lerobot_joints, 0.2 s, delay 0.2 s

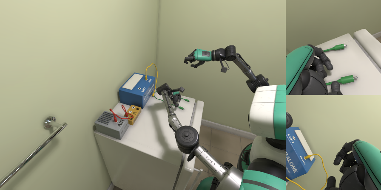R joints 102 71 -44 115 74 -64 1, 580 -259 1147, 65 -9 -76, 65 59 49, 13, tips 17 27 107, 18 67 108, 7 44 74, -10 40 66, -21 39 60. L joints 103 -11 -73 34 111 -76 -27, 564 -192 880, -39 -10 -92, -24 97 0, 14, tips 17 -27 106, 17 -67 108, 6 -44 74, -10 -40 66, -21 -39 59. Torso joints 128. Base. Camera 293 526 1553, 49 -60 -63, -78 -63 -1
{"right_j1.pos": 102.1, "right_j2.pos": 71.2, "right_j3.pos": -44.4, "right_j4.pos": 115.1, "right_j5.pos": 74.1, "right_j6.pos": -63.6, "right_j7.pos": 1.0, "right_grip.pos": 14, "right_thumb_x.pos": 16.7, "right_thumb_y.pos": 26.9, "right_thumb_z.pos": 106.6, "right_index_x.pos": 17.8, "right_index_y.pos": 67.0, "right_index_z.pos": 107.6, "right_middle_x.pos": 6.6, "right_middle_y.pos": 43.6, "right_middle_z.pos": 74.2, "right_ring_x.pos": -10.0, "right_ring_y.pos": 40.2, "right_ring_z.pos": 65.8, "right_little_x.pos": -21.2, "right_little_y.pos": 38.8, "right_little_z.pos": 59.7, "left_j1.pos": 103.0, "left_j2.pos": -11.3, "left_j3.pos": -72.9, "left_j4.pos": 33.9, "left_j5.pos": 111.0, "left_j6.pos": -75.7, "left_j7.pos": -27.3, "left_grip.pos": 14, "left_thumb_x.pos": 17.5, "left_thumb_y.pos": -26.8, "left_thumb_z.pos": 106.2, "left_index_x.pos": 17.3, "left_index_y.pos": -67.4, "left_index_z.pos": 107.6, "left_middle_x.pos": 6.5, "left_middle_y.pos": -43.8, "left_middle_z.pos": 74.4, "left_ring_x.pos": -10.3, "left_ring_y.pos": -40.5, "left_ring_z.pos": 65.8, "left_little_x.pos": -21.3, "left_little_y.pos": -39.5, "left_little_z.pos": 59.3, "t1.pos": 128.5, "forward.pos": 0.0, "left.pos": 0.0, "turn_left.pos": 0.0}

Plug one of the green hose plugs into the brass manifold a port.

{"right_j1.pos": 102.3, "right_j2.pos": 71.1, "right_j3.pos": -44.2, "right_j4.pos": 115.1, "right_j5.pos": 74.1, "right_j6.pos": -63.8, "right_j7.pos": 1.0, "right_grip.pos": 14, "right_thumb_x.pos": 16.8, "right_thumb_y.pos": 26.9, "right_thumb_z.pos": 106.6, "right_index_x.pos": 17.8, "right_index_y.pos": 67.1, "right_index_z.pos": 107.6, "right_middle_x.pos": 6.6, "right_middle_y.pos": 43.6, "right_middle_z.pos": 74.3, "right_ring_x.pos": -10.1, "right_ring_y.pos": 40.1, "right_ring_z.pos": 65.4, "right_little_x.pos": -20.9, "right_little_y.pos": 38.8, "right_little_z.pos": 59.7, "left_j1.pos": 103.8, "left_j2.pos": -7.0, "left_j3.pos": -83.3, "left_j4.pos": 42.7, "left_j5.pos": 120.6, "left_j6.pos": -70.9, "left_j7.pos": -27.2, "left_grip.pos": 14, "left_thumb_x.pos": 17.5, "left_thumb_y.pos": -26.7, "left_thumb_z.pos": 106.2, "left_index_x.pos": 17.1, "left_index_y.pos": -67.9, "left_index_z.pos": 107.5, "left_middle_x.pos": 5.7, "left_middle_y.pos": -43.7, "left_middle_z.pos": 74.2, "left_ring_x.pos": -10.3, "left_ring_y.pos": -40.7, "left_ring_z.pos": 65.9, "left_little_x.pos": -21.0, "left_little_y.pos": -39.5, "left_little_z.pos": 59.3, "t1.pos": 127.7, "forward.pos": 0.1, "left.pos": 0.0, "turn_left.pos": 0.0}
